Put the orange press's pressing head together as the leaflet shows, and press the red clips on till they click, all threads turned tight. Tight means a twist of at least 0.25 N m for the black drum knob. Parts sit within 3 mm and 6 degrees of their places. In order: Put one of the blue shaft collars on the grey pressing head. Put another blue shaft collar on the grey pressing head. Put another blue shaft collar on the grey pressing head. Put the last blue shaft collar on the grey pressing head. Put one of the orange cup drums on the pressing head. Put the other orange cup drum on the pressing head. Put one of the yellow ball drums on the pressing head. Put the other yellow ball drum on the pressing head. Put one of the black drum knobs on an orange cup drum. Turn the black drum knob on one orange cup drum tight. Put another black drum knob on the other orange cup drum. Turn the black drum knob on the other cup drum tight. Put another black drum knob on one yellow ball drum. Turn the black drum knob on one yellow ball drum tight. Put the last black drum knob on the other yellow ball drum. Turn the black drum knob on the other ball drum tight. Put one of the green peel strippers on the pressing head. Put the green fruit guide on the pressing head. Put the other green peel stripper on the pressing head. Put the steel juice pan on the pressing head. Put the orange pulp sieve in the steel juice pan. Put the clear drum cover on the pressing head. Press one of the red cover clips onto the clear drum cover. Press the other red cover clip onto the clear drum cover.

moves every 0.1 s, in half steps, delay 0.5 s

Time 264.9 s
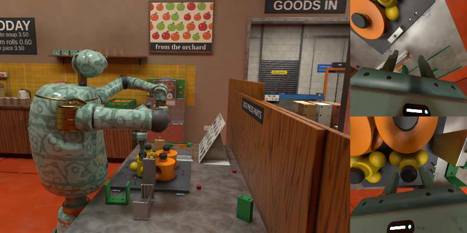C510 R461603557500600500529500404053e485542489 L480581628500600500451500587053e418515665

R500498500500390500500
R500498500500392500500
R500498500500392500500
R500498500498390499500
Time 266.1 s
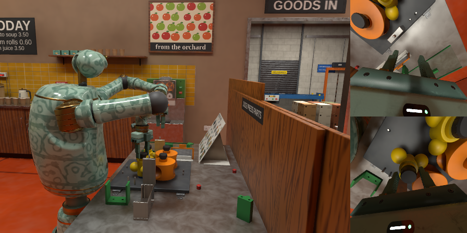C510 R461603557500600500544500590053e483526492 L480581628500600500451500587053e418515665

R500500500500496500500
hold
hold
R498498499500544500460
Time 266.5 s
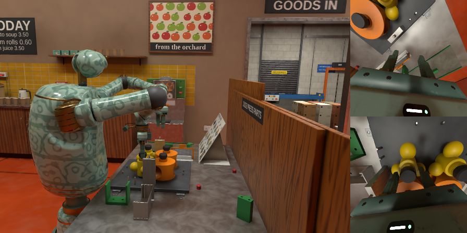C510 R461603557500600500479500598053e482522493 L480580628500600500451500587053e418515665

R498498499500586500460
R498500499500606500460
R499500502503606500490
R499500502503606500490
R499500502503606500490
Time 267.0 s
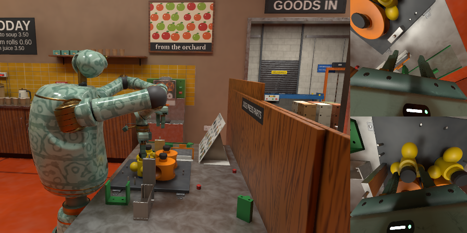C510 R461603557500600500480500598053e483523493 L480581628500600500451500587053e418515665

R499500502503606500500
R497500500503606500500
R497500500501606498500
R497500500501606498500e505532494
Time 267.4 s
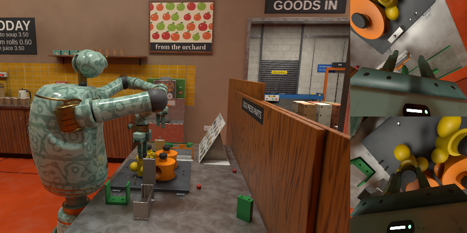C510 R461603556500600500552500585038e483526492 L480581628500600500451500587053e418515665

R497500500501608498500
R497500500501606498500
R497500500501606498500
R497500500501606498500
